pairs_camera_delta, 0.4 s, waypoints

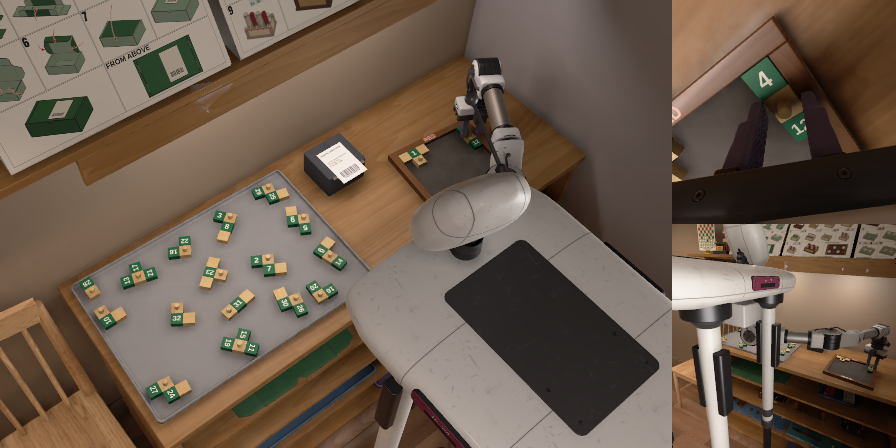R 366 -251 2086, -3 57 82, 98 -12 13, 31. Base. Camera 1593, 3 -57 -82

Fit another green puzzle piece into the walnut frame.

position x=-27 y=-9 z=-35 rotation rx=+0.0 ry=+0.1 rz=-0.1 | base forward=+0 left=+0 turn_left=+0.0
